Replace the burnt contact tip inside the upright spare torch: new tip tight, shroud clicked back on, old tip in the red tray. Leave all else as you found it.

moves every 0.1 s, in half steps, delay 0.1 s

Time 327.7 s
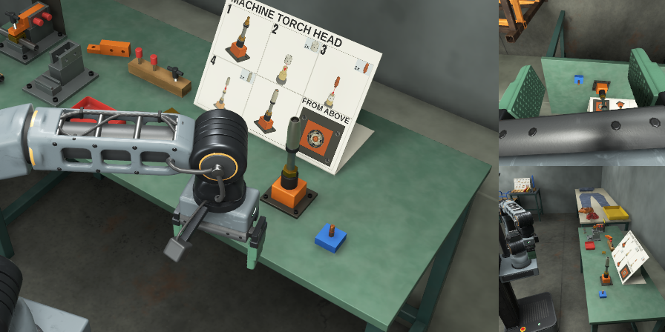C546 R491712415500600500406500533094e407670417

hold
B504500500
B515500500
B529500500
B542500500
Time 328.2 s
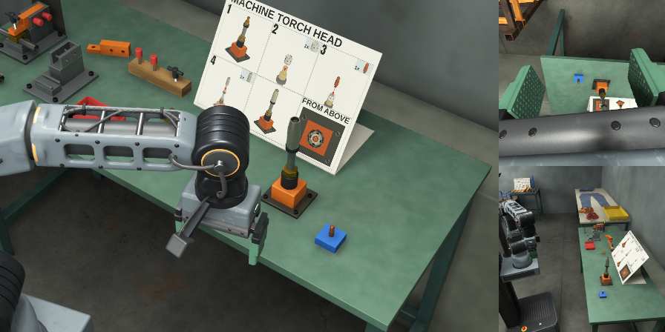C546 R492712418500600500406500533094e408670419

B552500500
B558500500
B559500500
B556500500
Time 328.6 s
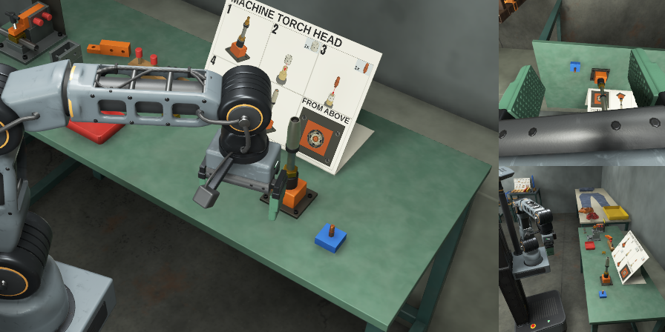C546 R500712440500600500406500533094e415670439

B550500500
B540500500
B527500500
B512500500
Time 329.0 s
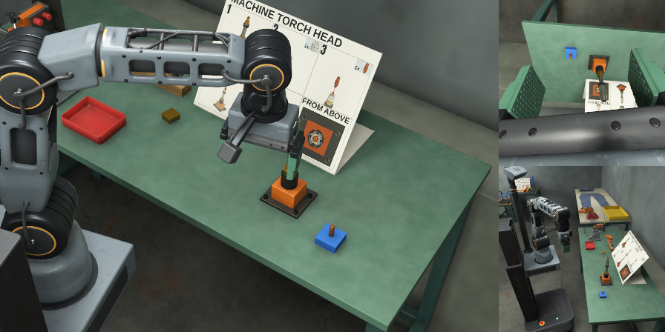C546 R507712459500600500406500533094e422670460

hold
hold
hold
hold
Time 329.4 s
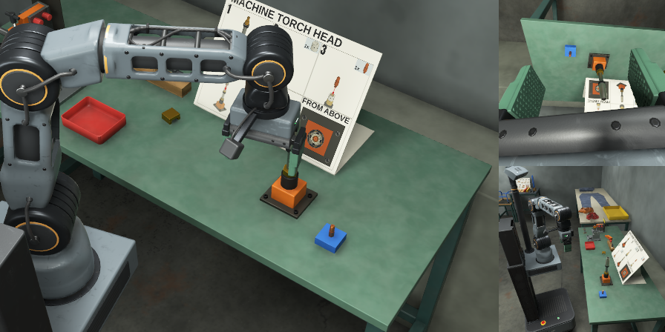C546 R507712460500600500406500533094e423670462

hold
R504508522500500500461
R511518547
R520530574
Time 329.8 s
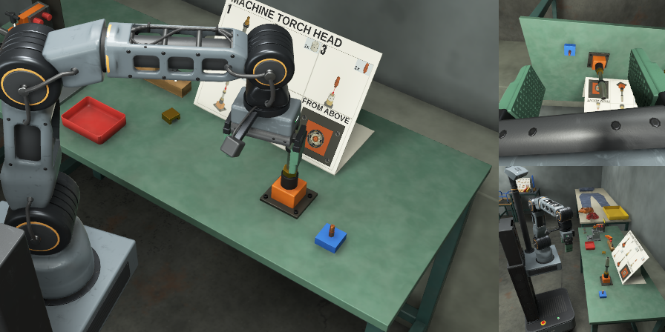C546 R508713463500600500406500533094e423670463

R524536592
R527540602
R527542606
R528544608
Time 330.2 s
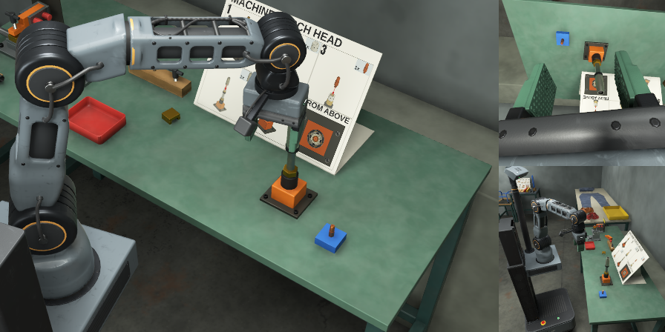C546 R513721483500600499406500533062e429671465

R530542609
R530542609
R528544608
R528546608
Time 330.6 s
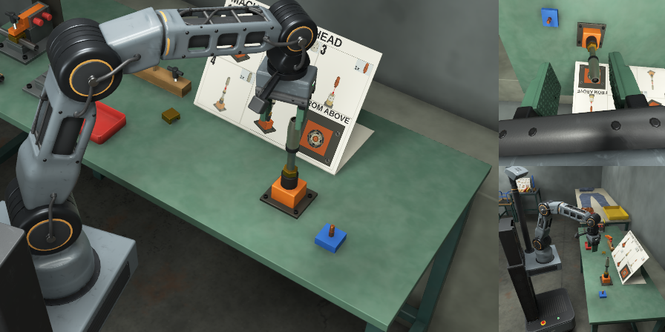C546 R519730507500600499406500533055e440674473

R527548606
R527556598
R523562586
R516560559
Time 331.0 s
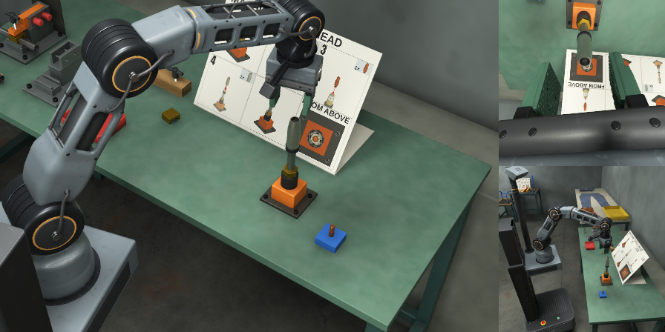C546 R524742528500600499406500533055e451682484

R509550531
R503528512
hold
hold
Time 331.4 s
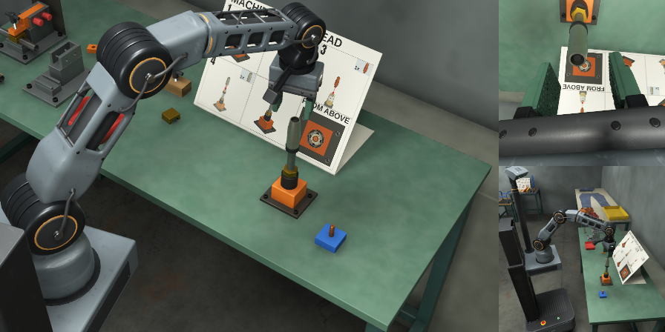C546 R526750535500600500406500533055e456687490

hold
hold
R506522499
R508546499500500500485
R506566499
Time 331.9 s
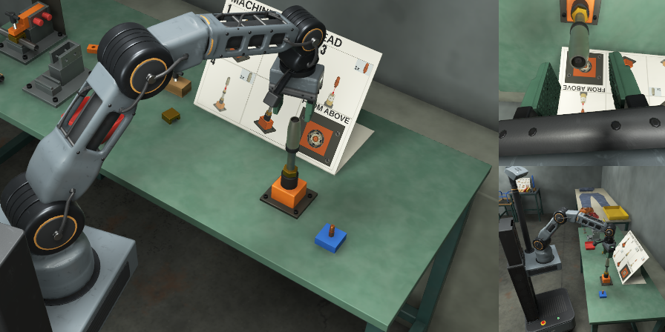C546 R527753535500600500406500533055e456687490

R502572500
R500560500
R500544500
R500522500
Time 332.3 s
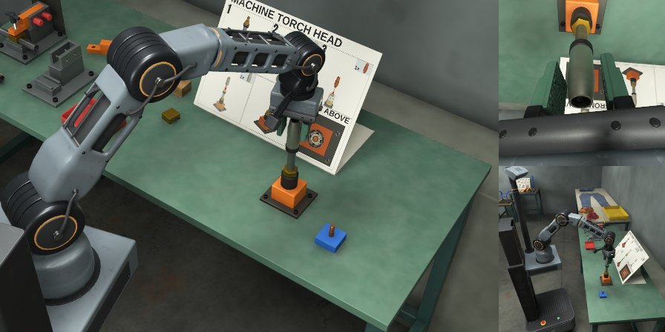C546 R527767535500600500406500533040e459690492

hold
hold
R500498498500500500460
hold
R500500500
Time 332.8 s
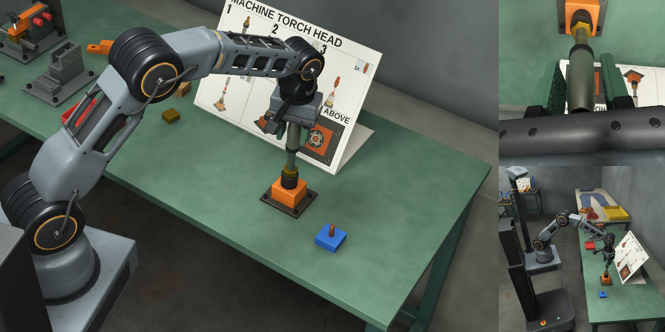C546 R527769534500600500406500533039e460691492

hold
hold
hold
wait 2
R498490500
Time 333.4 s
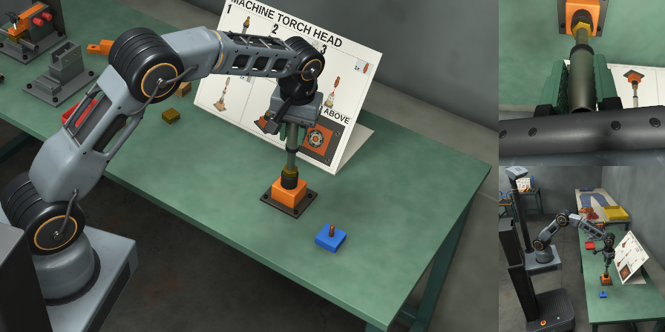C546 R527769534500600500406500533026e460691492

R498476500
R498446502
R500426502
R500412500
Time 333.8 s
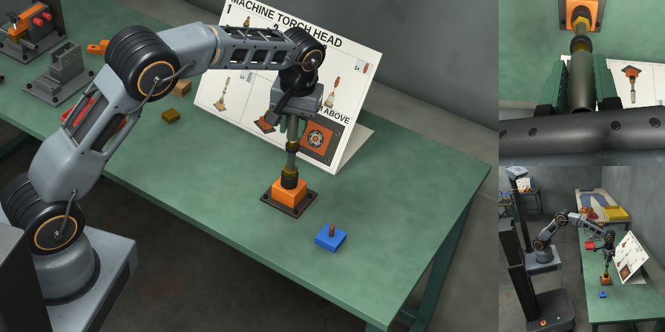C546 R527761535500600500406500533026e459689491

R498406500
R485418508
R468444518
R445470530
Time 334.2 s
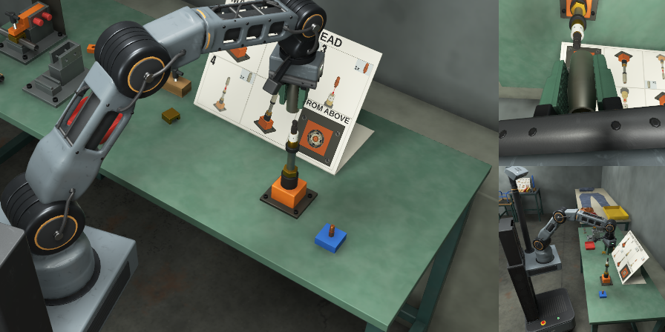C546 R525743536500600500406500533026e455686489

R428488540
R418502545
R420514545
R430538538
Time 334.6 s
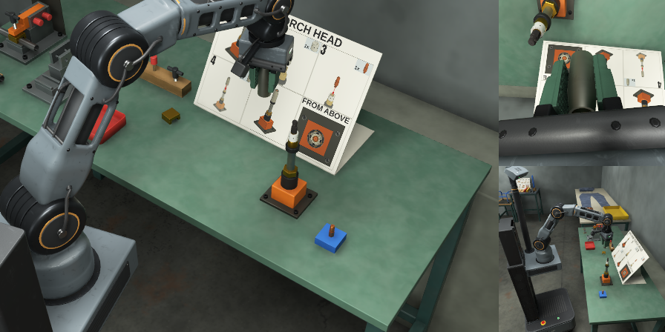C546 R509742544500600500406500533026e447681490

R443562530
R458588523
R470606517
R481616510
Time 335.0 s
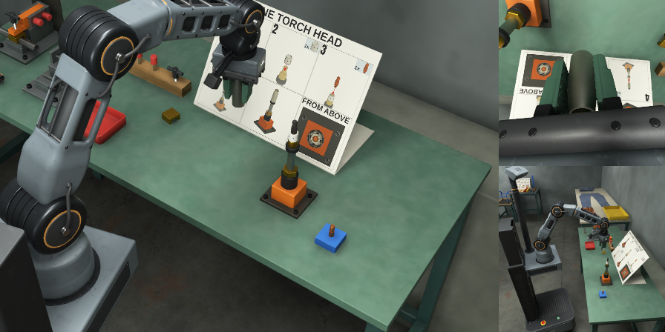C546 R498757550500600500406500533026e442680492

R490618505
R496618500
R498618500
R500618500
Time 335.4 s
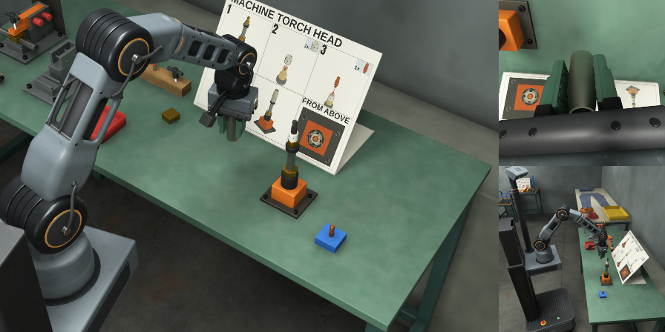C546 R496783551500600500406500533026e447686498

R500614498
R500596498
R500576500
R500548500
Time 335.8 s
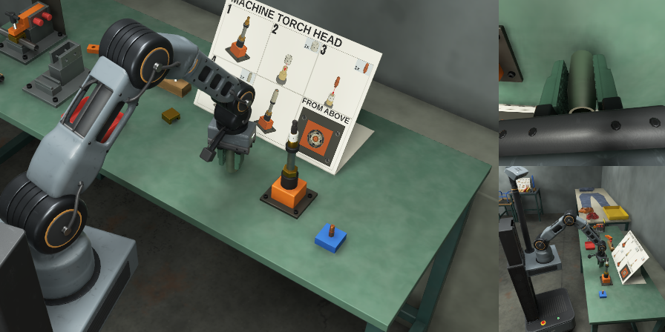C546 R496806551500600500406500533026e454696506

R500526500
R500510498
hold
hold
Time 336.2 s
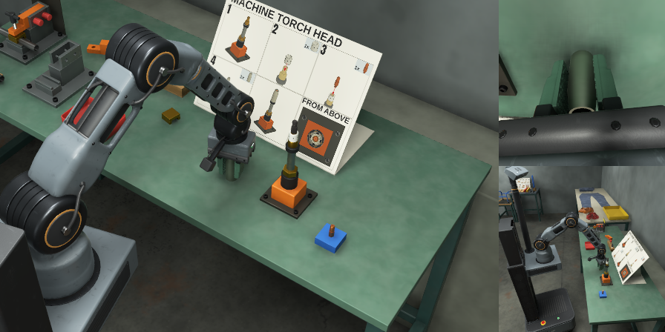C546 R496811551500600500406500533026e456700509

R500502500500500500514
hold
hold
hold
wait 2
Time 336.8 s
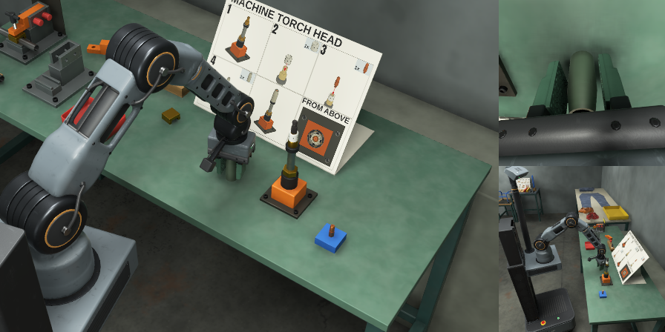C546 R496812551500600500406500533040e456700509

R502486500500506500500
R502462500500516500500
R500444500500538500500
R500434500500566500500
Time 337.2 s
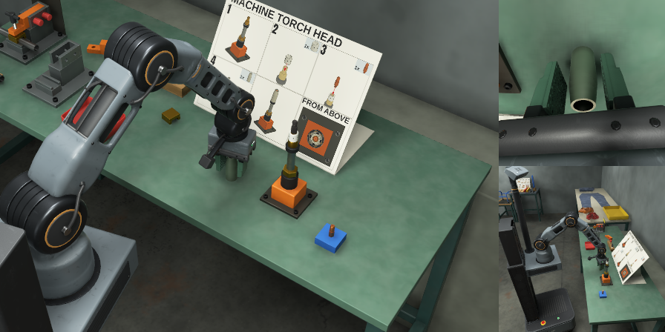C546 R496808551500600500408500538040e455698508

R500432500500584500500
R500430500500590500500
R500430500500592500500
R500430502500592502500
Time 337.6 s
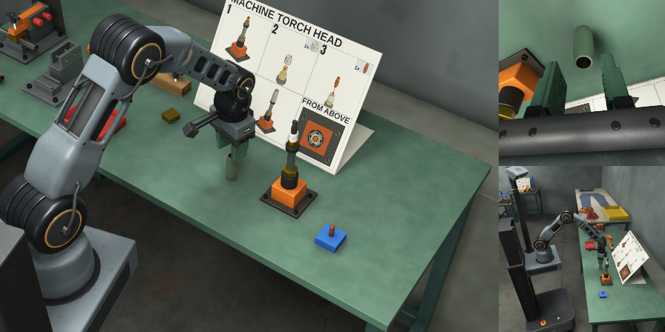C546 R496793551500600500443500582040e451691503

R502432500500592502500
R504432498500592500500
R506432497500592500500
R510432495500592500500
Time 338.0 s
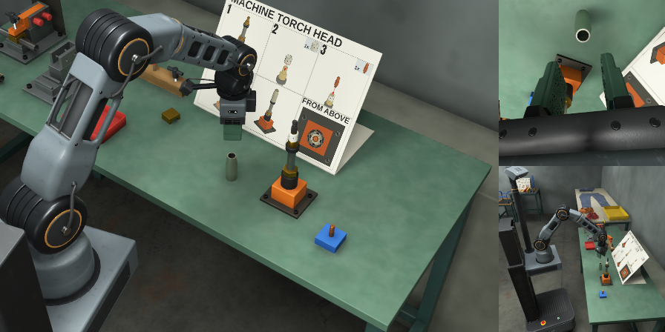C546 R496778551500600500509500600040e446685498

R517436492500592500500
R525438487500590500500
R532444482500590502500
R542450477500592502500
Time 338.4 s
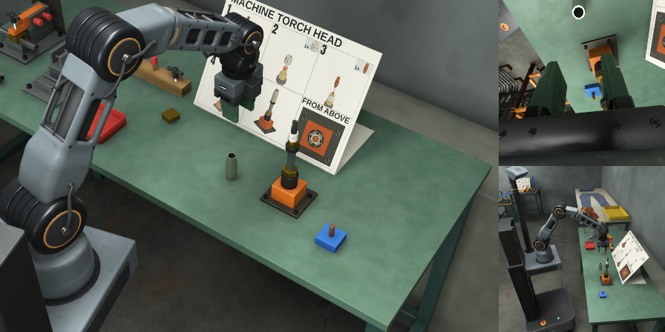C546 R500764549500600500570499571040e444682493

R550462475500592500500
R555472472498592500500
R561482467498582500500
R570492460500564500500
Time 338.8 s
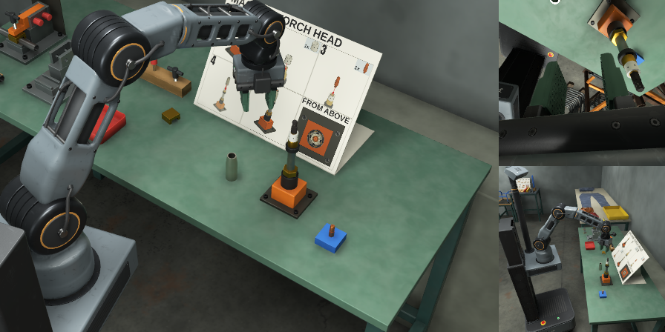C546 R510755544500600500599500510040e448683491

R572498460500542500500
R565502465
R544504477500504498500
R519502490
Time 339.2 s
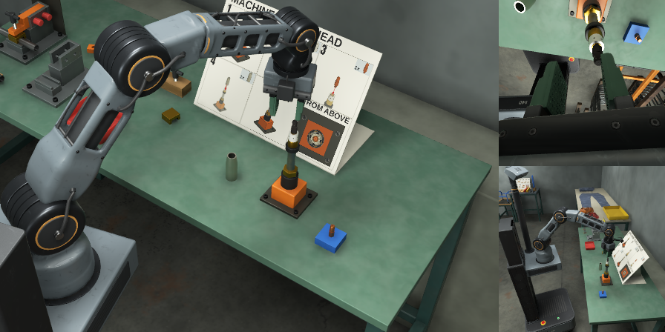C546 R525754536499600500597501477040e456687490

hold
R500500500
hold
R500512500500514500480
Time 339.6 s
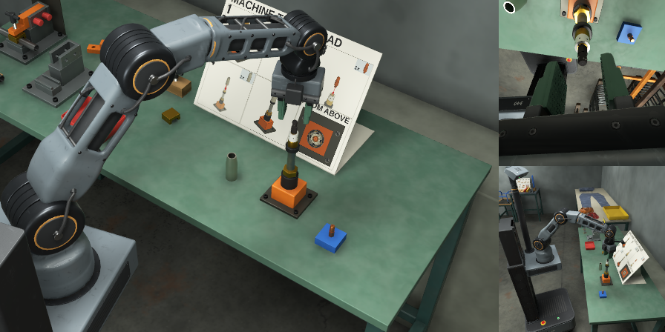C546 R527754535500600500597500477040e457688490

R500534500500542500500
R500548500500552500500
R500546500500542500500
R500532500500524500500
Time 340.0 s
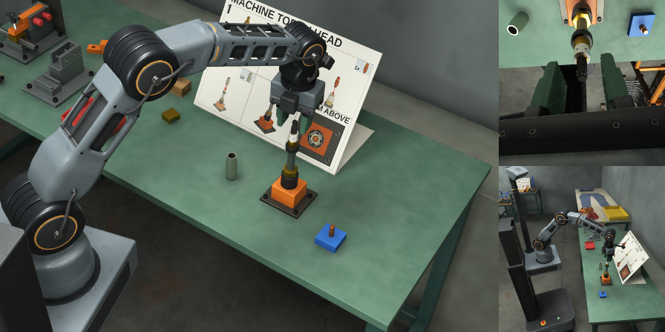C546 R527761535500600500587500451036e458689491

R500514500500510500468
hold
hold
hold
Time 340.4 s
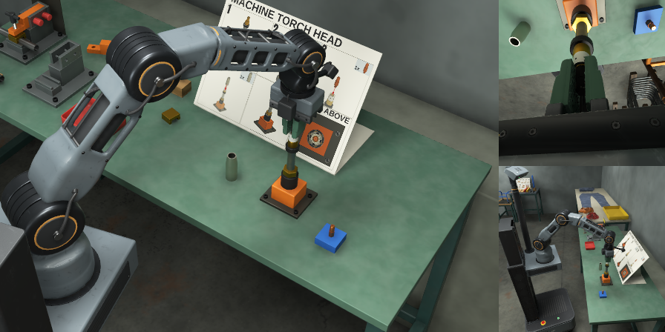C546 R527765535500600500583500444010e459690491

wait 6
R498498502
hold
hold
R498498500500452500500
R498498500500404500500
R498498500500384500500
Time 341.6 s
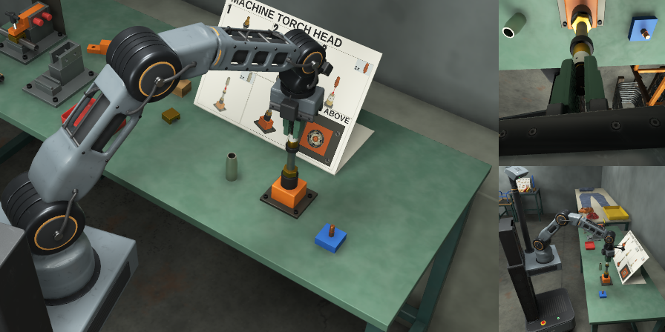C546 R527764535500600500594500465010e459690491

R498498500500382500500
R498498502500382500500
R498498502500384500500
R498498500500384500500
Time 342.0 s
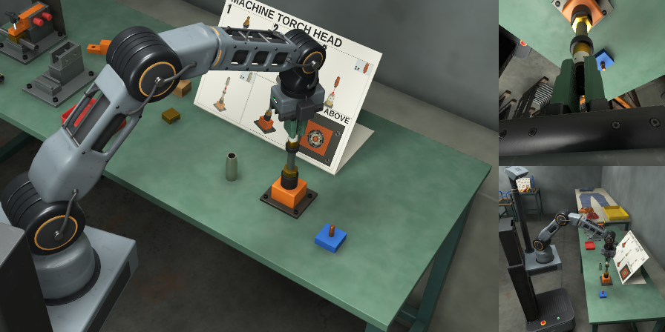C546 R528764535500600500587500549010e459690491

R496498500500384500500
R496498500500384500500
R496498500500382500500
R496498500500382500500
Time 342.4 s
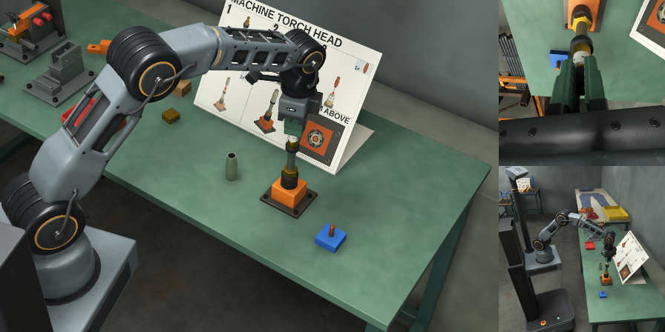C546 R528764535500600500520500598010e459690491

R496498500500384500500
R496498500500384500500
R496498500500384500500
R496498498500384500500
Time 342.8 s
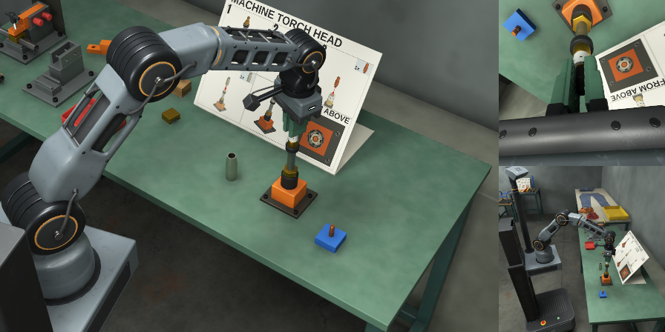C546 R528764535500600500438500578010e459690491

R496498498500382500500
R496498498500382500500
R498498498500384500500
R498498498500384500500
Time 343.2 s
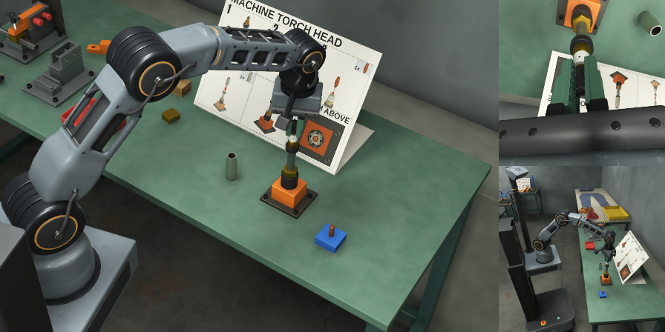C546 R528764535500600500400500503010e459690491

R498498498500384500500
R498498498500384500500
R498498498500384500500
R498498498500382500500
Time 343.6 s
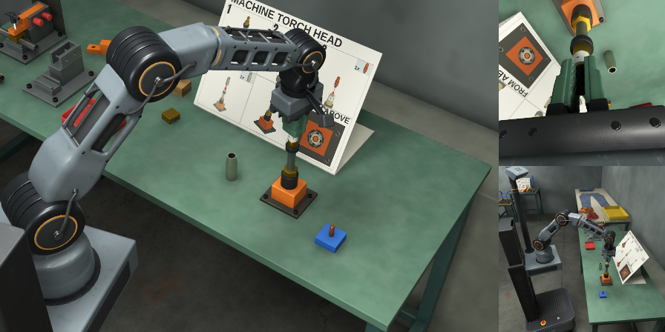C546 R527764535500600500432500426010e459690491

R500498500500382500500
R500498500500384500500
R500498500500392500510
R500498500500432500509
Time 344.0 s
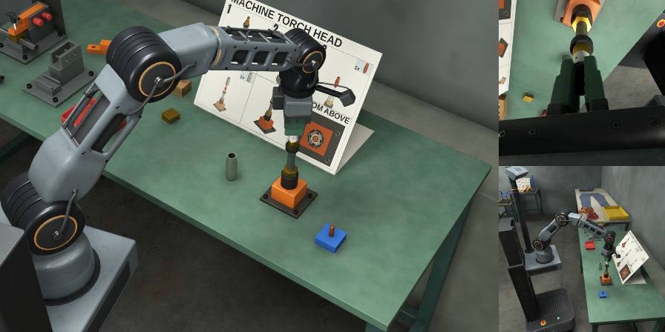C546 R527764535500600500512500401010e459690491

hold
R500498500500496500500
hold
hold
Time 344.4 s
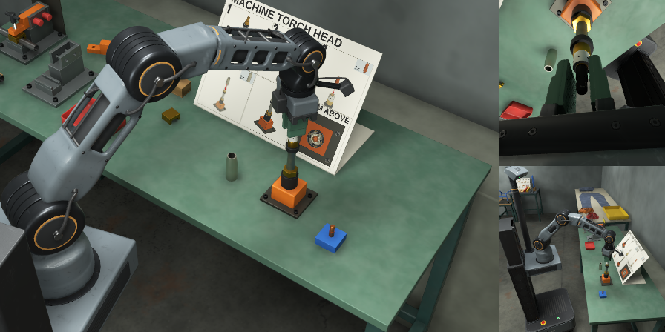C546 R527764535500600500532500405019e459690491

R500500500500510500500
R500500500500550500500
R500500500500592500500
R500500500500612500500
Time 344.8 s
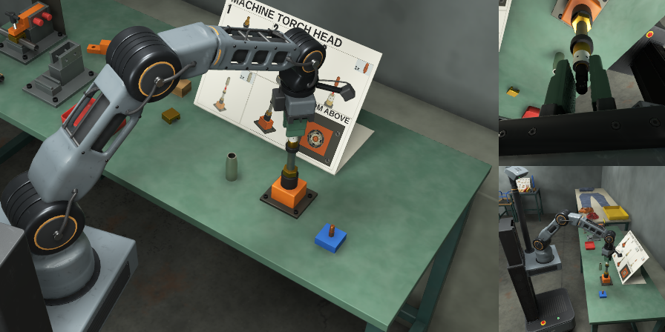C546 R527764535500600500507500400019e459690491

R500500500500616500500
R500500500500616500500
R500500500500616500500
R500500500500616500500
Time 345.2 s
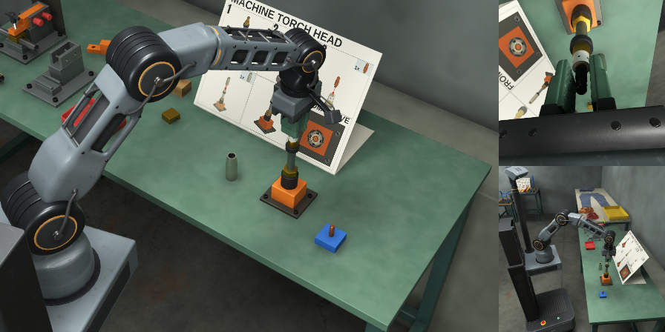C546 R527764535500600500429500430019e459690491

R500500500500616500500
R498500500500616500500
R498500500500616500500
R500500500500616500500
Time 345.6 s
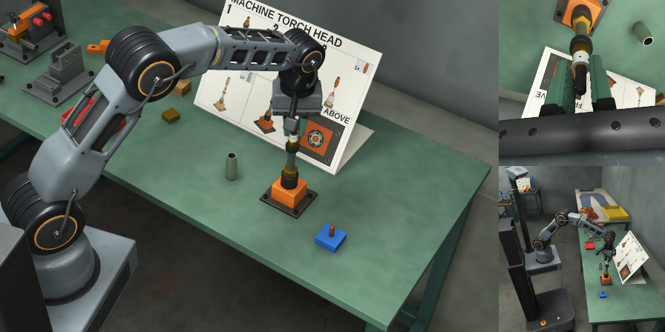C546 R527764535500600500400500509019e459690491

R500500500500616502500
R500500500500616502500
R500500500500616500500
R500500500500616500500
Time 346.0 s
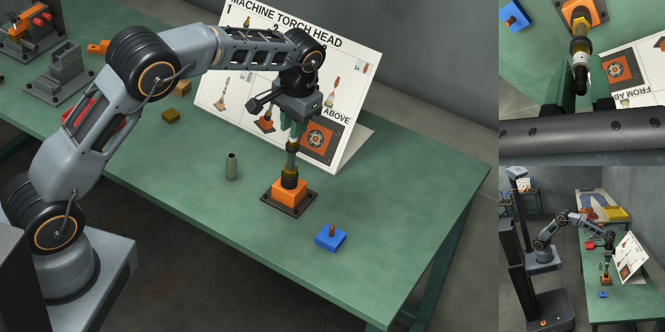C546 R527764535500600500443500582019e459690491

R500500500500616500500
R500500500500618500500
R500500500500616500500
R500500500500616500500
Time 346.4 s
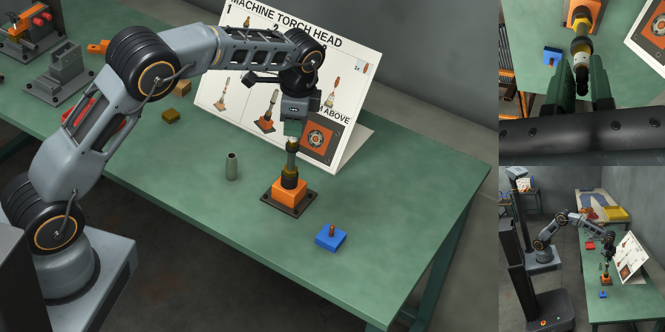C546 R527764535500600500527500596019e459690491

R500500500500616500500
R500500500500616500500
R500498500500616500500
R500498500500618500500
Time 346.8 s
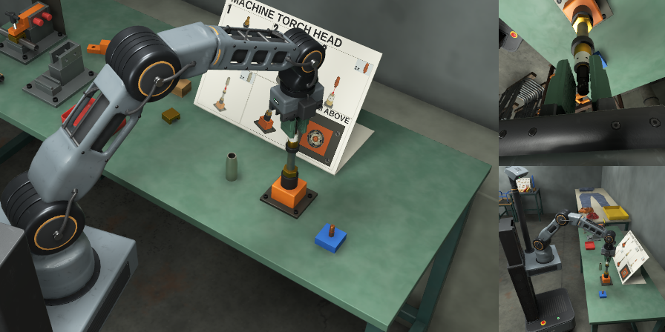C546 R527764535500600500591500542019e459690491

R500500500500608500481
R500500500500568500500
hold
hold
